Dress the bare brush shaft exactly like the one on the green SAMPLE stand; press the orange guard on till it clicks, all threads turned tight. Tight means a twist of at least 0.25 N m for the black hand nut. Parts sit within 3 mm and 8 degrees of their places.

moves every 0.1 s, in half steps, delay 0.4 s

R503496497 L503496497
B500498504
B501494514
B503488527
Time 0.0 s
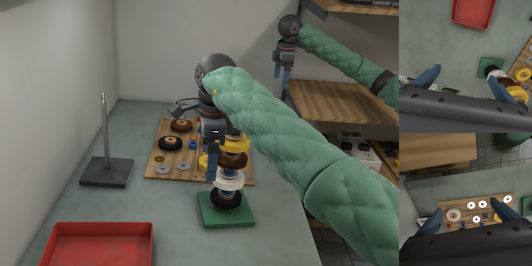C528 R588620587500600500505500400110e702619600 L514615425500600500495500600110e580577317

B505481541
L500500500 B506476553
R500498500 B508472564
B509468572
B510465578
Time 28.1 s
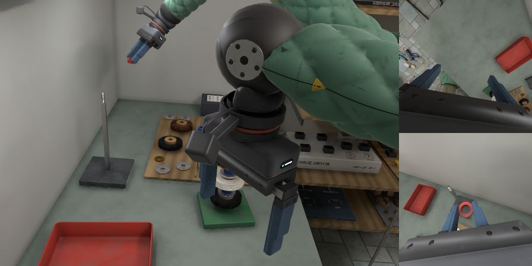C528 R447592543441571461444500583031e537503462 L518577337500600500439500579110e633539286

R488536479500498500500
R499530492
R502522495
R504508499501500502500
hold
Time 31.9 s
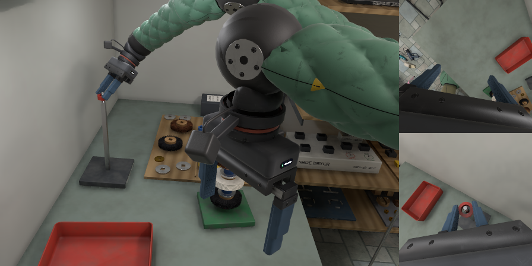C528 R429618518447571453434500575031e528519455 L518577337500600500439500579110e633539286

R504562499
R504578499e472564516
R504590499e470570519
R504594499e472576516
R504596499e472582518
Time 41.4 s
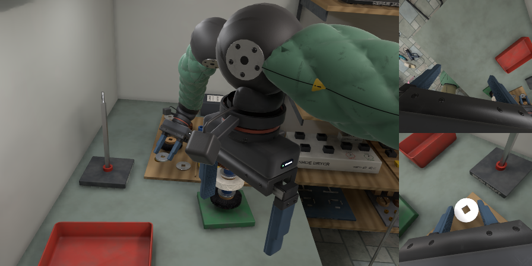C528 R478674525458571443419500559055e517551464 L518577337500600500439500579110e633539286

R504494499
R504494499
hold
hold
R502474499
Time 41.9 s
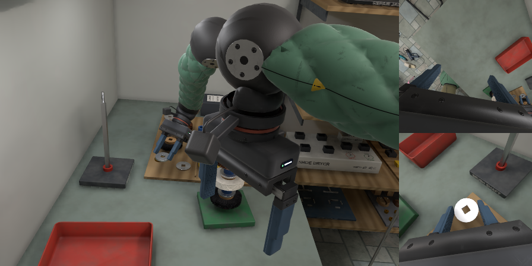C528 R478674525458571443419500559055e517551464 L518577337500600500439500579110e634539285

R502450499500498500500
R497424499
R493408498500496500500
R484398495500494500500e516450480
R475396496500494500500
R465392495498494501500
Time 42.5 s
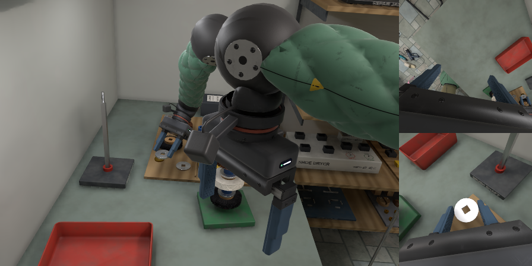C528 R478670524459571443419500558055e518548462 L518577337500600500439500579110e634539286

R460392495500494500500
R459396493500494500500
R459394493501494502500
R458392493499494503500e515462495
R459394493498492501500e515464499
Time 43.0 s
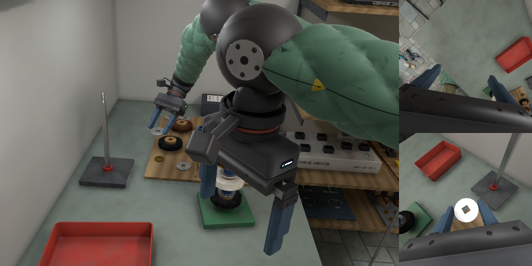C528 R471643523462571441416500554055e523531456 L518577337500600500439500579110e633539286

R459394493500492500500e513470500
R458398493500494500500
R446404491501494502500
R433420489501494502500
R420448487
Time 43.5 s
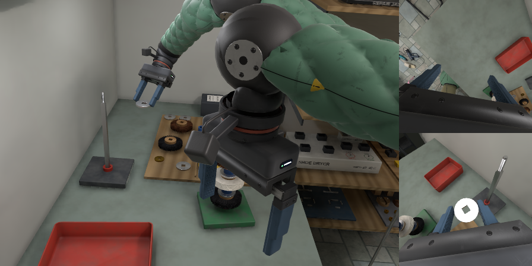C528 R461619522465571439413500550055e528521454 L518577337500600500439500579110e633539286

R413474488498496501500e481530532
R422504489e476540536
R435520490
R459532493
R479536495501500502500
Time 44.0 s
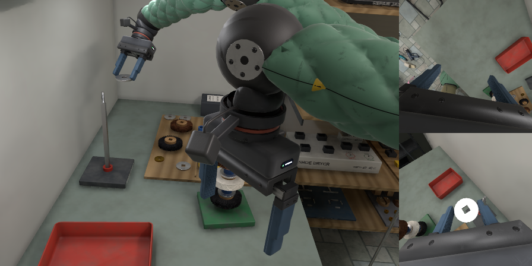C528 R442598519469571437411500545055e529518457 L518577337500600500439500579110e633539286

R495532498
R503522501
R504510501
hold
hold
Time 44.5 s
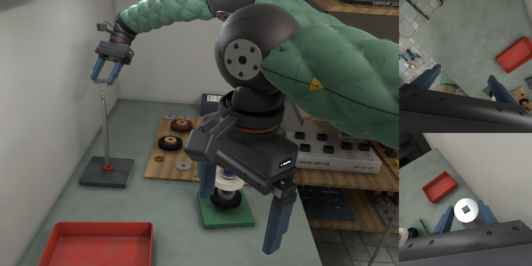C528 R429605517469571436410500543055e525525461 L518577337500600500439500579110e634539285

R504496501
hold
hold
R504504499
R504514499
R503522501
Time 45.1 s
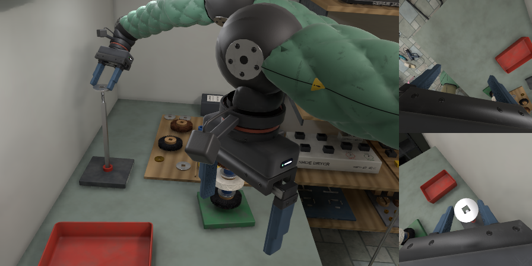C528 R429608517469571436410500544055e525526461 L518577337500600500439500579110e634539285

R503526501
R504532499e487532511
R504534499
R504532501
R504534501
R504536499
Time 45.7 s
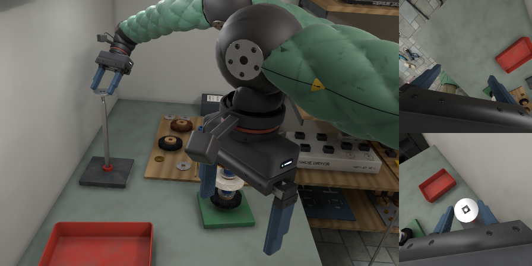C528 R429612517469571436410500544055e523529461 L518577337500600500439500579110e634539286

R504544499
R504560499
R504578499e481562517
R504592499e480568522
R502594499
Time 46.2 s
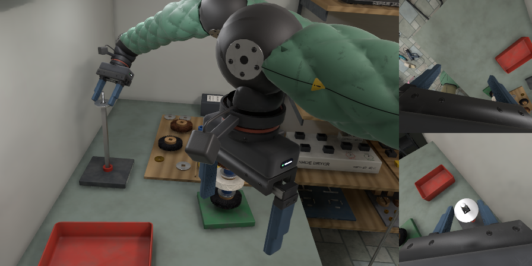C528 R429624517469571437410500544055e521535462 L518577337500600500439500579110e634539285

R504598499
R504598499
R504600499e483586525
R504596499e484586529
R504588499e489578525
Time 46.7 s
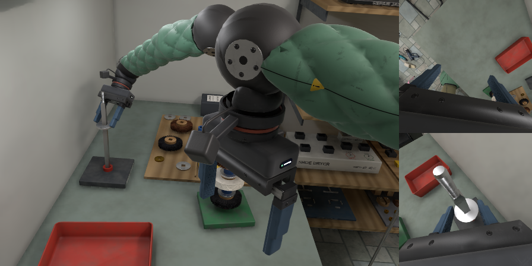C528 R429646517469571436410500543055e517549465 L518577337500600500439500579110e634539285

R504578499
R504558499
R504548499
R501532497
R504522499
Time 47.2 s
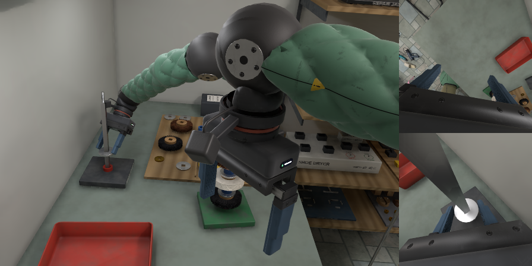C528 R429670517469571436410500543055e515562469 L518577337500600500439500579110e634539285

hold
R504500499
hold
hold
R502496499
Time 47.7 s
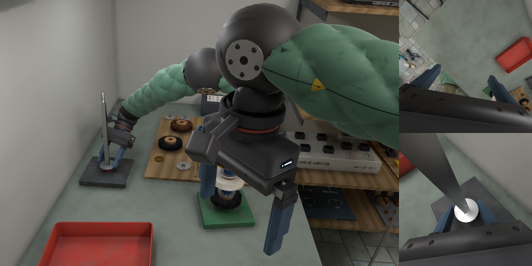C528 R429682517469571436410500544055e514571471 L518577337500600500439500579110e634539285

hold
hold
hold
R504496499500500500513
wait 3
R506488504
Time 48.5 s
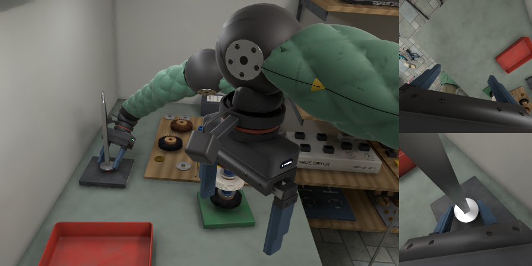C528 R429682517469571436410500544056e514572471 L518577337500600500439500579110e634539285

R512474517
R518458534
R528444550
R536434562500502500540
R549432568500506500540e502468529
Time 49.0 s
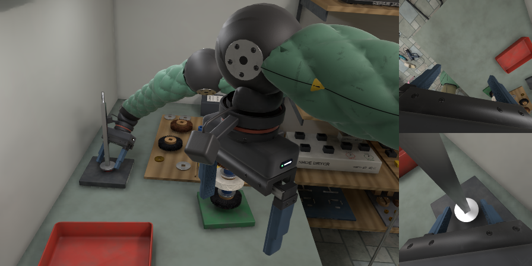C528 R430681519469571436410500544068e514571471 L518577337500600500439500579110e634539285

R563442572500510500540e503468527
R575460569500514500530e503474522
R582474567500518500500
R586480566500520500500
R591484568500520500500
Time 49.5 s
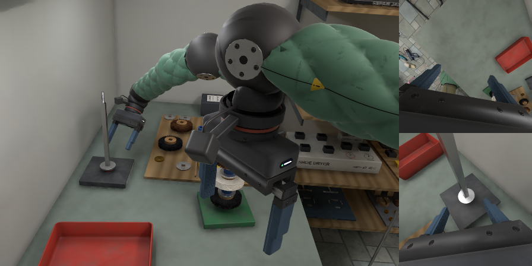C528 R440666534466571438412500547101e515560476 L518577337500600500439500579110e634538285

R588484565500520500500e503488527
R588484565499520498500
R585484562499518498500
R578494554500516500500
R564514546500512500500
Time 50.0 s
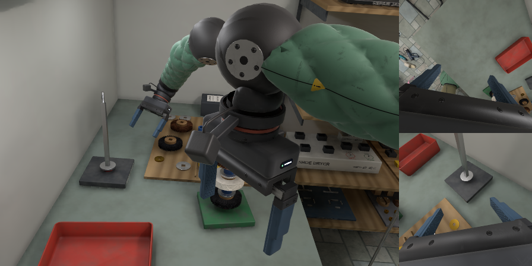C528 R462662552456571445422499562110e516553481 L518577337500600500439500579110e634539285

R548534534500510500500
R528542520500506500500
R517540511500504500500
R507530502
R506518500
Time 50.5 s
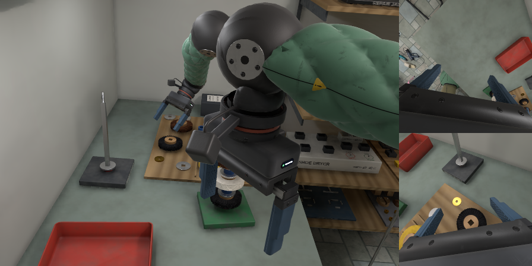C528 R479664564449571451430500572110e517553489 L518577337500600500439500579110e634539285

R504506499
hold
hold
hold
hold
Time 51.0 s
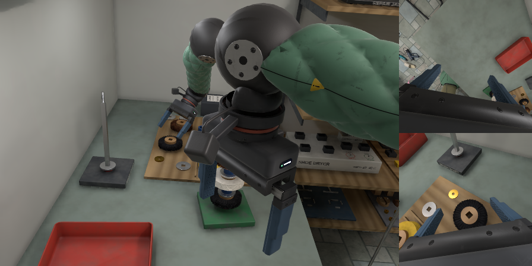C528 R481672566448571452432500573110e516557492 L518577337500600500439500579110e634539285

hold
hold
R502496499
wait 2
R506514506
R510532509
R510542509e500532523
R505540502
R503532501
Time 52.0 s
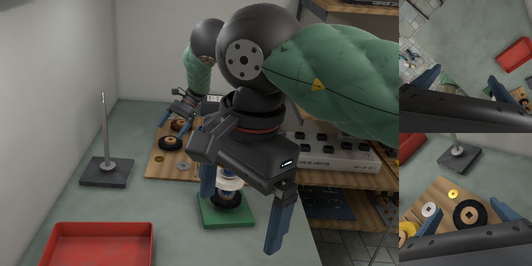C528 R481673566448571452432500573110e516558493 L518577337500600500439500579110e634539285

R502524499
R504516499
R504510499
R502504499
hold
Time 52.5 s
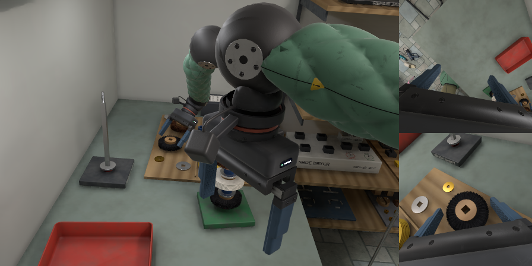C528 R481683567448571451432500573110e516563497 L518577337500600500439500579110e634539285

hold
R504496501500500500460
R504494501500500500460
R504494499500500500460
R502496499500500500460
R502494499500500500490
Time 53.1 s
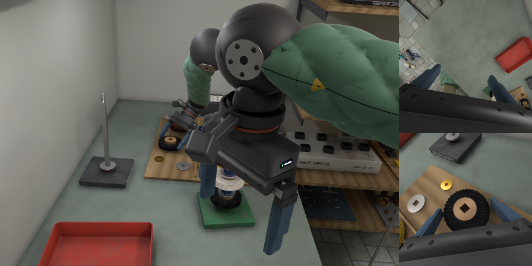C528 R481685567448571452432500573110e516565498 L518577337500600500439500579110e634539285

R503482501500500500490
R504466499501500502490
R504450499
R502440499500500500500
R502444499
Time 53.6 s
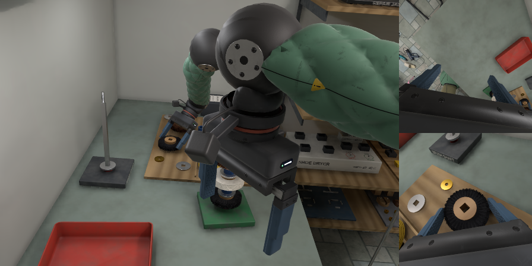C528 R481685567449571452432500573099e516565498 L518577337500600500439500579110e634539285

R503456501
R503474501
hold
hold
hold
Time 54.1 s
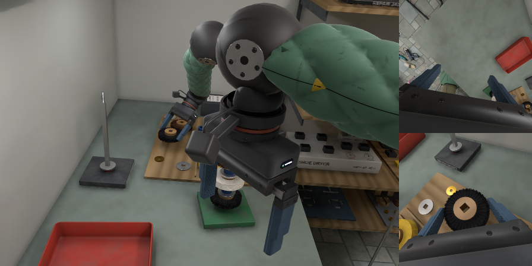C528 R481673567448571452432500573099e516558493 L518577337500600500439500579110e634539285

R503472497
R501448496
R495424491500498500500
R491414486500496500500e504460469
R477400476501494502500
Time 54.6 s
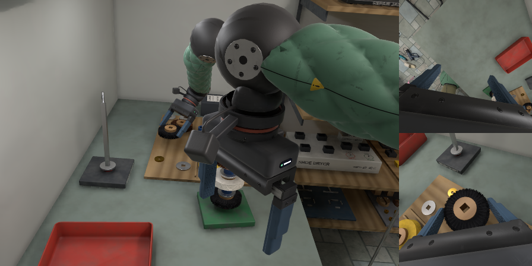C528 R481671568448571452432500573099e517556493 L518577337500600500439500579110e634539285

R468402469500494500500
R459404459500494500500
R454406452498492501500
R453410450498492501500
R451408451498492501500
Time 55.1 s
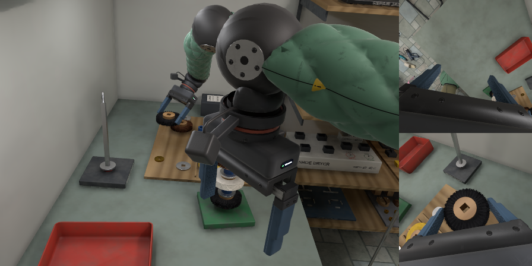C528 R479653564449571451430500572099e518546486 L518577337500600500439500579110e634539285

R454410452501492502500
R453408450501492502500e514466459
R452408453500492500500e515466463
R452410453500492500500
R451410451500492500500
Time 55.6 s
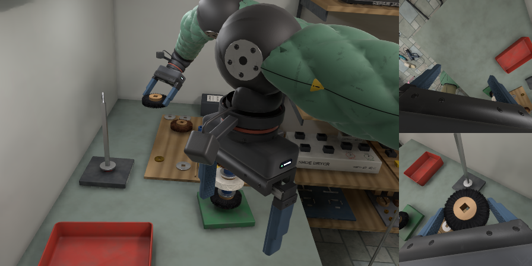C528 R466631553453571447426500567099e520535473 L518577337500600500439500579110e634539285

R450412447499494503500
R447422444499494503500
R439432439500494500500e506492475
R433454434500494500500
R433476434
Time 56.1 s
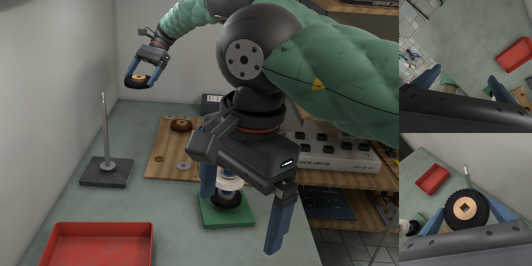C528 R452606539457571444421500561099e526523461 L518577337500600500439500579110e634539286

R443502444499496503500
R453518450
R470532468e484538497
R485534482500500500500e485536501
R498530494e487534505
